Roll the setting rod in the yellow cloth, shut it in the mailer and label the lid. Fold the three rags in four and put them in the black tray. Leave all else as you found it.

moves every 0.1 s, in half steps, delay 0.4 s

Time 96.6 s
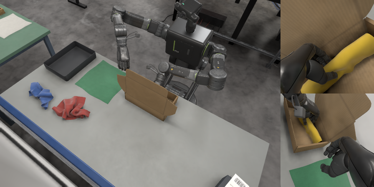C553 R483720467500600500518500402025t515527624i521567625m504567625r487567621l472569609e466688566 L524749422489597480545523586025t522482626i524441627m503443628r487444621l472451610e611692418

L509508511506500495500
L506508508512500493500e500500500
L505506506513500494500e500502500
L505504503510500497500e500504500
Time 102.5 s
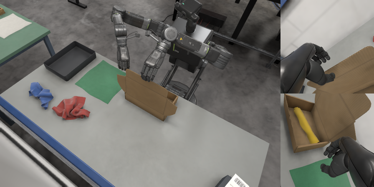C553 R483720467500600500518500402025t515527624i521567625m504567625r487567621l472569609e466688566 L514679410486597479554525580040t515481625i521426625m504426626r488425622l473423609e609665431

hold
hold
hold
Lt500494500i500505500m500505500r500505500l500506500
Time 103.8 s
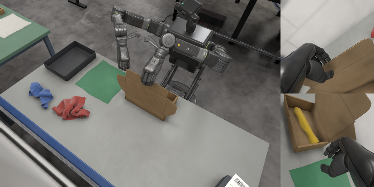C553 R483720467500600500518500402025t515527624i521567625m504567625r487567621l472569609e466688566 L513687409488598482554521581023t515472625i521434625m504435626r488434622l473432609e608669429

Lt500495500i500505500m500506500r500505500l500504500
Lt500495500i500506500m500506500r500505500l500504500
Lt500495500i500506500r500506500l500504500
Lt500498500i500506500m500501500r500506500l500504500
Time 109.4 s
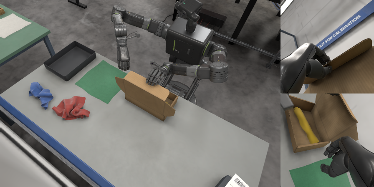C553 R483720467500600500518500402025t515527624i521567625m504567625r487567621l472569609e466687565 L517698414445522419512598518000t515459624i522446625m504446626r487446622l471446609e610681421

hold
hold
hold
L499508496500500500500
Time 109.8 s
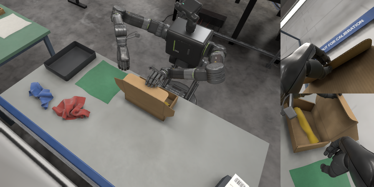C553 R483720467500600500518500402025t515527624i521567625m504567625r487567621l472569609e466688565 L516700413444512418507599510000t515459624i522446625m504446626r487446622l472446609e607684422

L498510494
L498512491500500500500
L498514491498500501500e498522494
L495516491e498530491
L497516490e498534491
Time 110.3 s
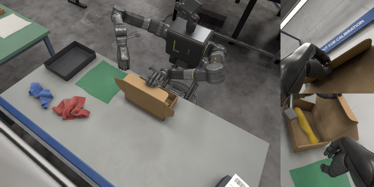C553 R483720467500600500518500402025t515527624i521567625m504567625r487567621l472569609e466688565 L516701413444511418506599509000t515460624i522446625m504446626r487446622l472447609e607684422

L497518490500498500500
L497516490498500501500
L495516491498500501500
L497516490498500501500e496526495
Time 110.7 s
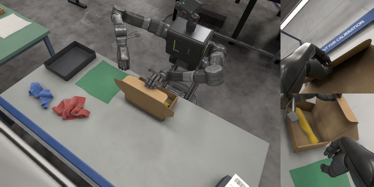C553 R483720467500600500518500402025t515527624i521567625m504567625r487567621l472569609e466687565 L515702411444509417505600508000t515460624i522446625m504446626r487446622l472447609e606688421

L496516493e498532494
L496514493e500528494
hold
hold
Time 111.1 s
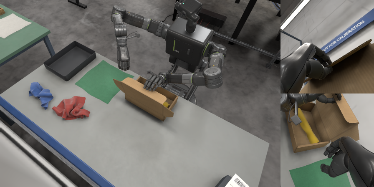C553 R483720467500600500518500402025t515527624i521567625m504567625r487567621l472569609e466687565 L514704410444507417504600506000t515460624i522446625m504445626r487446622l472447609e606691420

L502508499502500499500
hold
hold
L504506502
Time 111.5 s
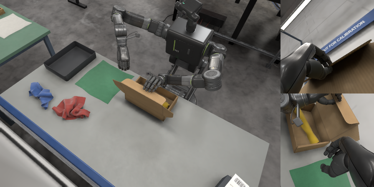C553 R483720467500600500518500402025t515527624i521567625m504567625r487567621l472569609e466687565 L513705409444506417503600505000t515460624i522445625m504445626r487446622l472447609e606695419

L507504505
L509502511504500499500
L513500515506500498500
L514498517
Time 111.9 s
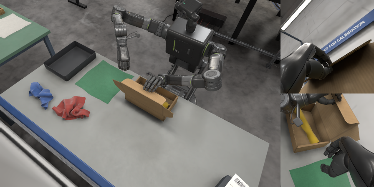C553 R483720467500600500518500402025t515527624i521567625m504567625r487567621l472569609e466687565 L513705409444505417503600504000t515460624i522445625m504445626r487446622l472447609e606696419

L514498517
L514496517503500497500t500489496r501502499
L514496517
L514494517503500497500e500490503
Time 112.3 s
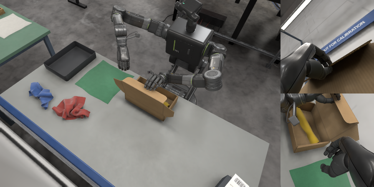C553 R483720467500600500518500402025t515527624i521567625m504567625r487567621l472569609e466687565 L515704412444507417504600506000t515460624i522445625m504445626r487446622l472447609e607695419

L513494515e500488503
L512496514503498497500
L509498511
hold
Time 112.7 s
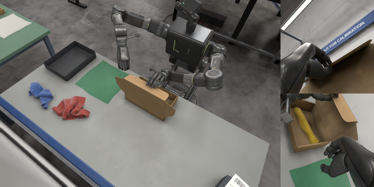C553 R483720467500600500518500402025t515527624i521567625m504567625r487567621l472569609e466687565 L518703415444508417504600507000t515460624i522446625m504445625r488446622l472447609e608694418

L503500500i499505499m500506498r500501500
hold
hold
Lt500491497i500504498m500505498
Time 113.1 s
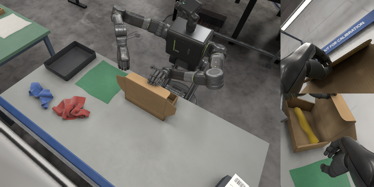C553 R483720467500600500518500402025t515527624i521567625m504567625r487567621l472569609e466687566 L519702418445510417505600508000t515460624i522446625m504446625r488446622l472447609e608692419

Lt500496499i500501499m500502499r500501500
Lt500501500i500499500m500499500r500499500
Lt500501500i500499500l500498500
Lt500502500i500498500m500498500r500498500l500497500
Lt500502500i500498500m500498500r500497500l500496500
Lt500505500i500495500m500494499r500494499l500494500
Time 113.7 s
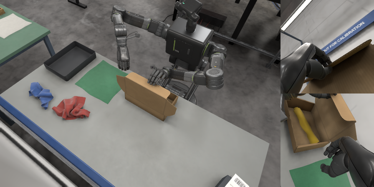C553 R483720467500600500518500402025t515527624i521567625m504567625r487567621l472569609e466687566 L519702418445510417505600508000t515461624i521446625m504446626r488446623l472447609e608692419

Lt500511500i500489500m501488499r500487499l501490500
Lt500516500i499485499m501482498r500482498l500484500
L503498500t500519500i499480498m501478498r500482499l500484501
Li499479498m500487500l499488500
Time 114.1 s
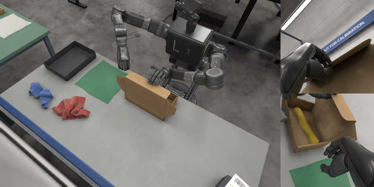C553 R483720467500600500518500402025t515527624i521567625m504567625r487567621l472569609e466687566 L519702418445510417506600508005t515463624i521443625m504442626r487443623l472445609e608692419

Li500490500m499495501l499488500
Li500500501m499502501l500489499
Ll501490498
Li500504501l501497499
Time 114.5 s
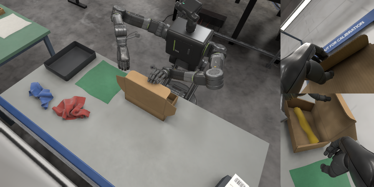C553 R483720467500600500518500402025t515527624i521567625m504567625r487567621l472569609e466687566 L519703418445510417506599508037t515478624i521427625m505424624r487426621l472428610e608692419

Lr500501501l500503500
L503496500l500505501
hold
L504494502
